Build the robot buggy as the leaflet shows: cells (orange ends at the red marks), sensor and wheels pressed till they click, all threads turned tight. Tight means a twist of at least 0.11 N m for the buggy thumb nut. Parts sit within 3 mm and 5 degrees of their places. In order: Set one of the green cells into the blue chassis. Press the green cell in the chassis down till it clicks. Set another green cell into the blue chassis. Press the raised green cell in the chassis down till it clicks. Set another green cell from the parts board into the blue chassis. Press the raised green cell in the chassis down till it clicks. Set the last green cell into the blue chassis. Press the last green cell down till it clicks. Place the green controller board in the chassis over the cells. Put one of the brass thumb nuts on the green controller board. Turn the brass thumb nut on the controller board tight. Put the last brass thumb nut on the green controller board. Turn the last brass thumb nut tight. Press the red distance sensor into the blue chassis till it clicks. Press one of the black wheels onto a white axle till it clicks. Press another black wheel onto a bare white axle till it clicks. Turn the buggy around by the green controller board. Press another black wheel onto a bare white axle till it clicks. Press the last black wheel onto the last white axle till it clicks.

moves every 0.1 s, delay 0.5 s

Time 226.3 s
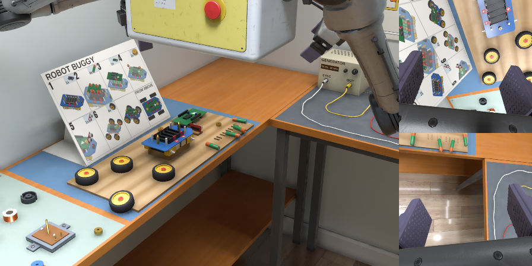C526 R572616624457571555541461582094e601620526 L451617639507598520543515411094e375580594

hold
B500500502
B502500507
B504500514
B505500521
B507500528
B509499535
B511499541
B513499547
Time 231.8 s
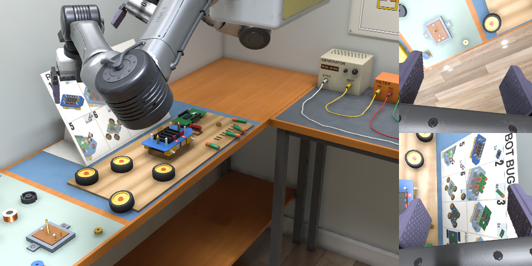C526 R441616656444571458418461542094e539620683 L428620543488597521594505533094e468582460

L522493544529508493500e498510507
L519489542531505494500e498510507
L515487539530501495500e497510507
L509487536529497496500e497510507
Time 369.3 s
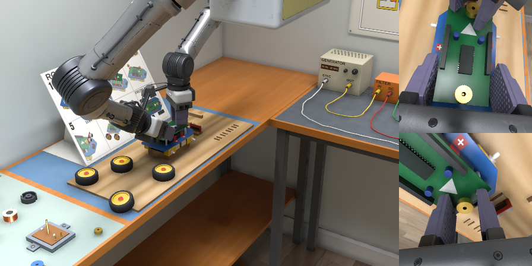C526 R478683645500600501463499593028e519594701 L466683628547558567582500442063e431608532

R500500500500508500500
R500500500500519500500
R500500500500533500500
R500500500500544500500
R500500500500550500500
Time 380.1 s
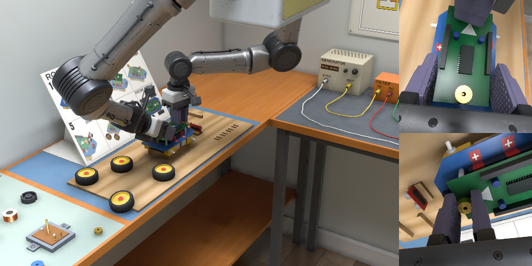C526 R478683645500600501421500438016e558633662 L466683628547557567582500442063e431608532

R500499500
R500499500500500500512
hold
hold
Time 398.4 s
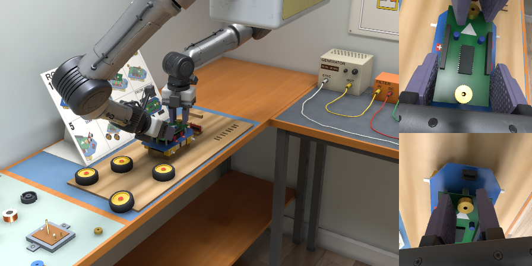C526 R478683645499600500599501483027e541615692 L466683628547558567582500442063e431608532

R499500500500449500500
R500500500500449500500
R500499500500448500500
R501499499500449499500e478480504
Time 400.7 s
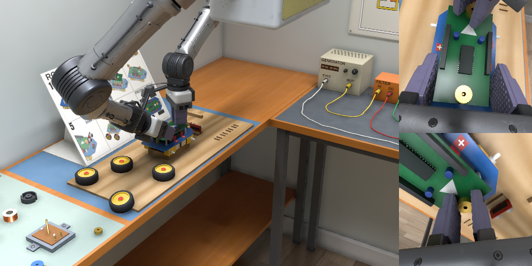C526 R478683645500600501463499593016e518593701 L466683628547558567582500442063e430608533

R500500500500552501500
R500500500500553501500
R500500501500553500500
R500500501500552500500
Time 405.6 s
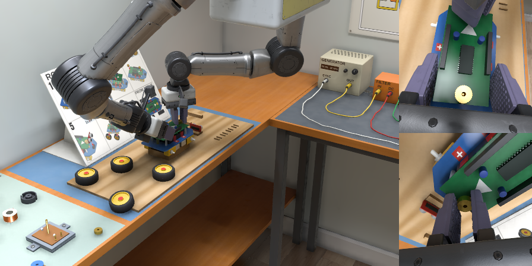C526 R478683645500600501407500464016e559634657 L466683628547558566582500442063e430608533

R500489500
R501481501498502500500
R504482504493508498500e504500503
R508488508487515496500
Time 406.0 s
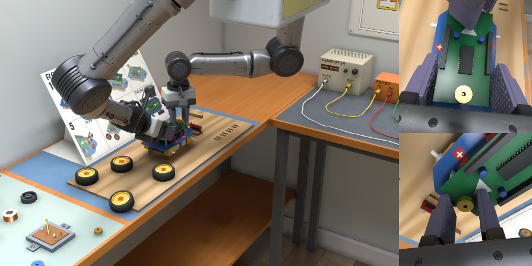C526 R478683645500600501407500464028e559634657 L466683628547558566582500442063e430608533

R510497511483520496500
R510504511481521497500
R509507512481521498500
R508506512481521500500
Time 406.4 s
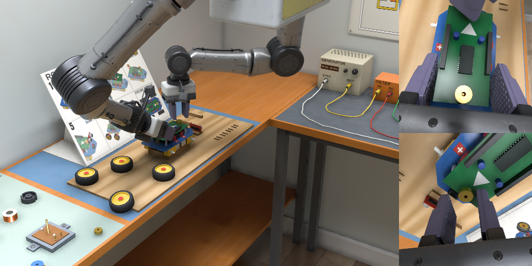C526 R478678645500600498406500466028e559634658 L466683628547558566582500442063e430608533

R508506512481521502500
R508506513481521503500
R507506513482521504500
R507506513482521506500
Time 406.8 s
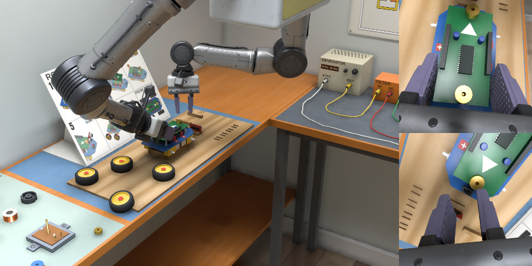C526 R482677650501596473400500494028e563634656 L466683628547558567582500442063e430608533

R507506513483520507500
R506507512485518507500
R504510509490513505500
R502511505495508504500
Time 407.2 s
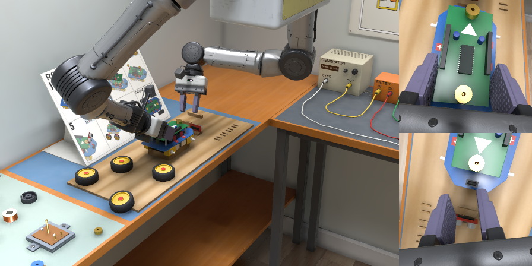C526 R486679655486585449403499526028e568635652 L466683628547558567582500442063e430608533

R501507502498504502500
hold
hold
R500500500500499500532
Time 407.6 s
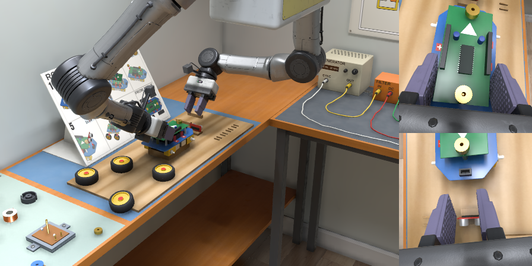C526 R488682661462569438414500551028e573635647 L466683628547558567582500442063e430608533

hold
R500500500500500500500
hold
hold
hold
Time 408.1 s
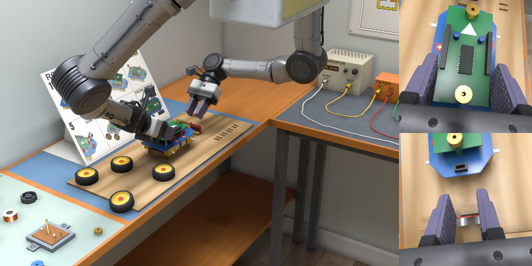C526 R489685661458566438417499556028e574635645 L466683628547558567582500442063e430608533

R500502500
R499507500
R499513500
R500518500
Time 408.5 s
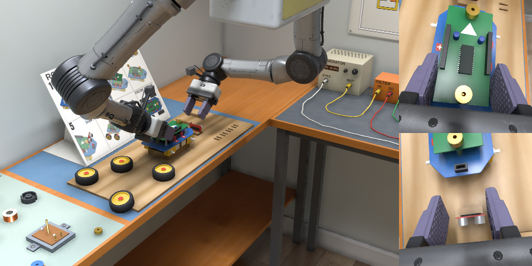C526 R489685661458566438417499556051e574635645 L466683628547558567582500442063e430608533

R501521500
R500518500
R500512500
R500506500
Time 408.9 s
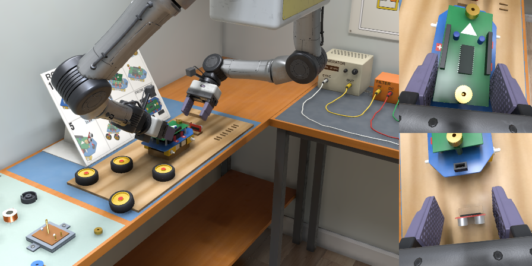C526 R489686661458566438417499556060e573635645 L466683628547558567582500442063e430608533

hold
hold
hold
R500500500500500499471
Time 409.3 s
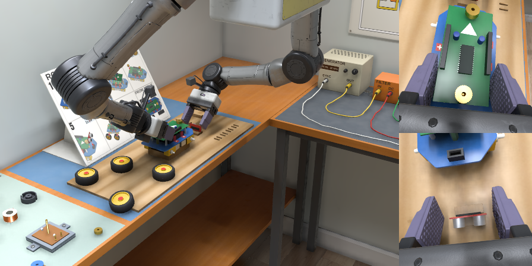C526 R489694661458566437417499555060e571636646 L466683628547558567582500442063e430608533

hold
hold
hold
hold
hold
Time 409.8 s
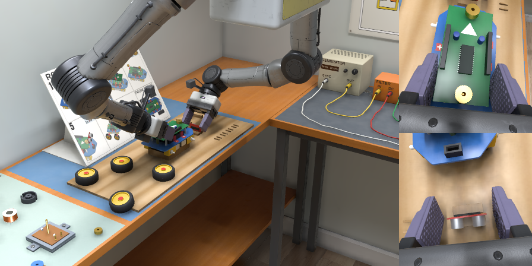C526 R489695661458566438417499556060e570636646 L466683628547558567582500442063e430608533

hold
hold
R500494500
R500484499
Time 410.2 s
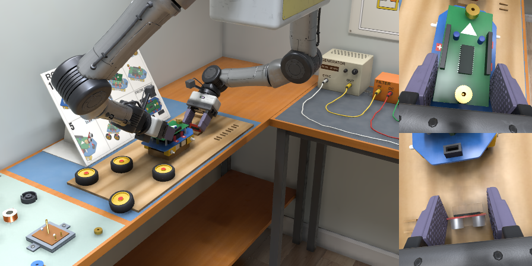C526 R489695661458566438417500556045e570636646 L466683628547558567582500442063e430608533

R496476492502500500500
R488472481504500499500
R482470471504501498500
R481471468503502498500
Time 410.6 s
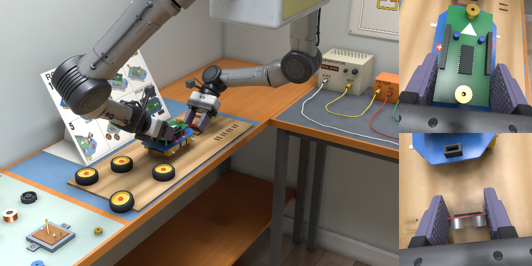C526 R489695661458566438417500556043e570636646 L466683628547558567582500442063e430608533

R484481475
R490497485500501499500
R496505493
hold
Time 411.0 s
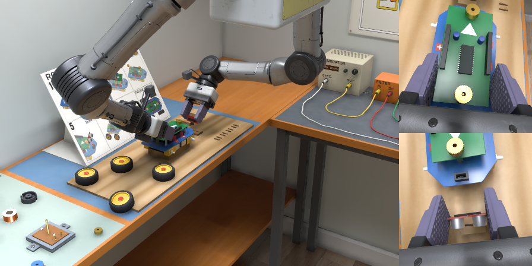C526 R485685656459569440417499556043e573636643 L466683628547558567582500442063e430608533

R500502500
hold
hold
R501503500
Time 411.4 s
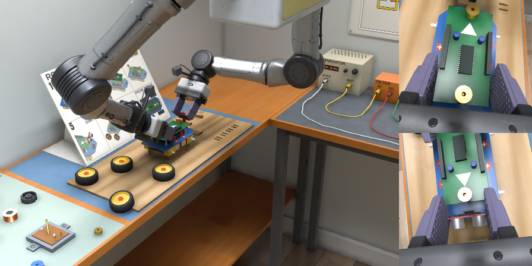C526 R480679647459571443418500557043e571636636 L466683628547558567582500442063e430608533

R501507501499500500500
R500508501
R499506500 L500501501
R500505499
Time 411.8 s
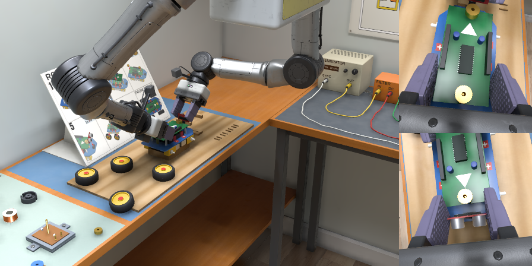C526 R480680647459571443418499557043e570636636 L466683628547558567582500442063e430608533

R500505499
R499505499
R499506499 L501502500
hold
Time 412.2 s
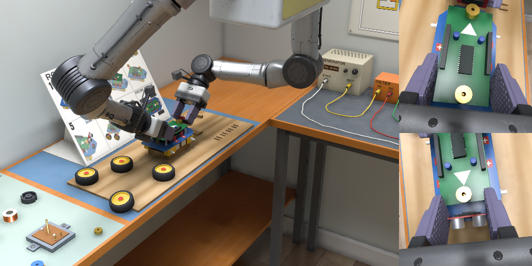C526 R480683647459570442418500558043e570636636 L466683628547558567582500442063e430608533

hold
R500504499
R500502499 L501501500
R500500499
R500499499 L501500500
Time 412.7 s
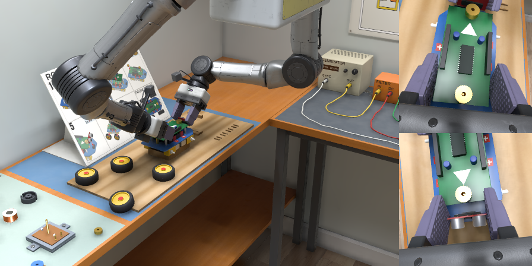C526 R480684647459571442418500557043e570636636 L466683628547558567582500442063e430608533

hold
R500498500
hold
hold
R499499500499500501536 L500500500500500500519
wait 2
L500500501
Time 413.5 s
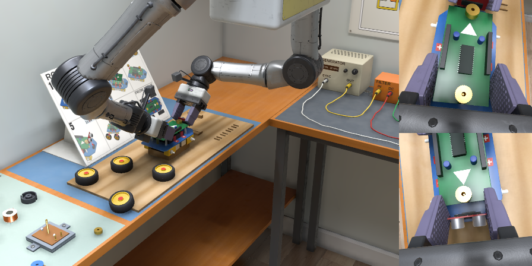C526 R480683647459571442418500557043e570636636 L466683628547558567582500442063e430608532

hold
hold
hold
hold
hold
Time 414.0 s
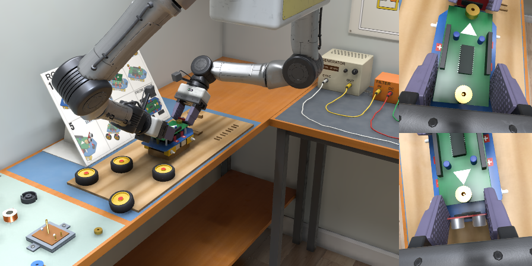C526 R480683647459571442418500557045e570636636 L466683628547558567582500442063e431608532

hold
R501499501 L499499499
R503490503 L498491495500499500500
R504482505501498500500 L496483491500497500500
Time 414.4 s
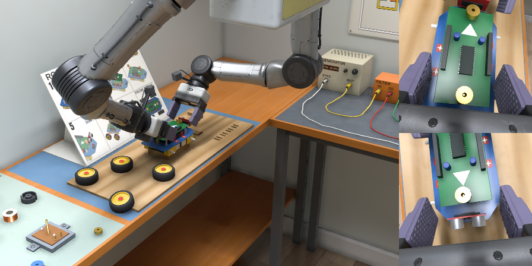C526 R480683647459570442418500557080e570636636 L466683628547558567582500442081e431608533

R502483503504493502500 L496485487500491501500
R500488500508488504500 L498492484500484500500e475470508
R500493498510484506500 L500497481499479500500e477471514
R499496497512480508500 L500501478499475500500e488484508
R498499496512478509500 L501507474498472501500
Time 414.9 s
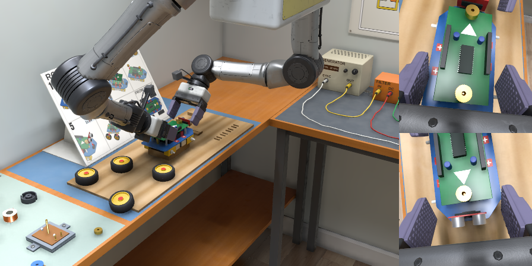C526 R480681648459570442418500557079e570636636 L466682627547557567582499443082e430607532

R498501494512477509500 L502508473498471500500
R497501494512476509500 L502508474498471500500
R497501495512476509500 L501507475499471501500
R497501495511475509500 L501507475499472501500
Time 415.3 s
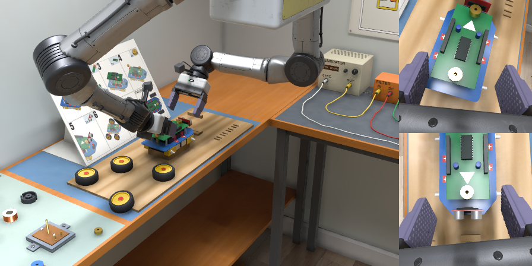C526 R481676648464574443410490543079e572636641 L465677621532558575592500461082e420596533

R497501494511475509500 L502508475499473500500e521520484
R497500495511475509500 L502508479499476500500e519518489
R497500495510475509500 L501510486500484500500
R497500496510475508500 L501511492500491500500
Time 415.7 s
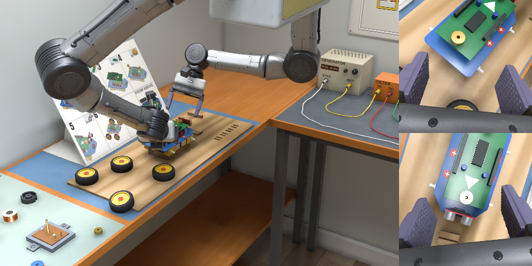C526 R480676646473580447404473508079e571635648 L466680610499560580600499502082e423599528

R496500495509475508500
R496500495509474508500 L500502499
R497501495509474507500
R497501495509474507500
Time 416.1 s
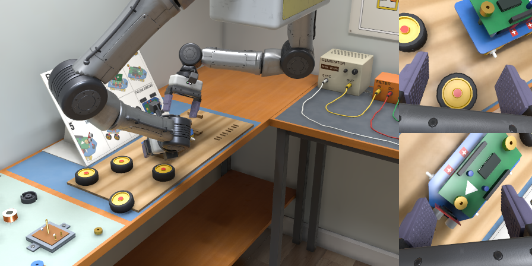C526 R478676644481586452413462468079e568634655 L466683599469561572592500540082e432607521

R497500495509474507500
R497500495509474506500
R496500495508474505500
R496500495508474505500
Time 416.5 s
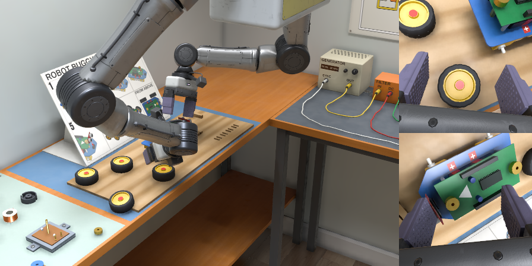C526 R477676642487590458437460434079e565633662 L467686597463561570588500547082e435610520

R496500496508473505500
R497500495508473505500
R496500495508473504500
R496500495508473504500
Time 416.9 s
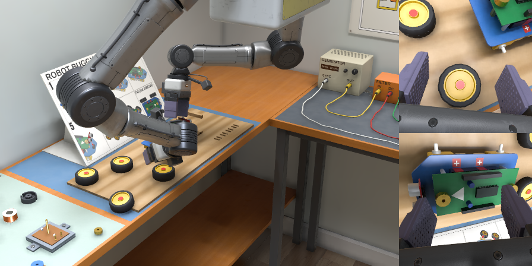C526 R476676639493594467471466410079e560631668 L467686597463561570588500547082e435610520

R496500495508473503500
R497500495507473502500
R496500495507473502500
R495500496508474502500
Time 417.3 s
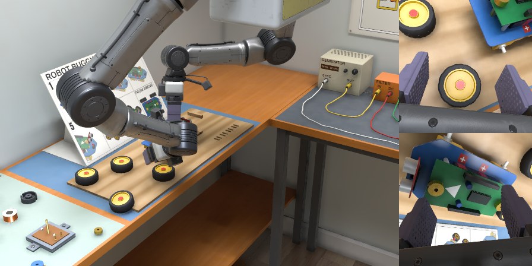C526 R474677637497597477511477403079e554629673 L466686597463561570588500547082e435610520

R496501496508475501500
R497503496506478501500
R498507497504485501500
R499509499502492501500
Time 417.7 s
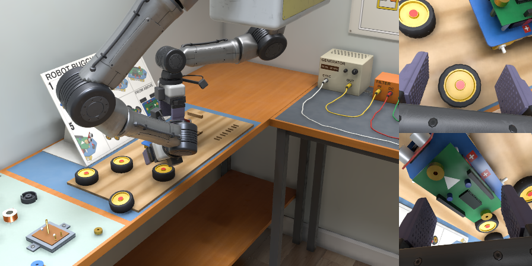C526 R473677635500599487549489414079e547626676 L466686597463561570588500547082e435610520

R499505499501497500500
R499501500
R500500500
hold
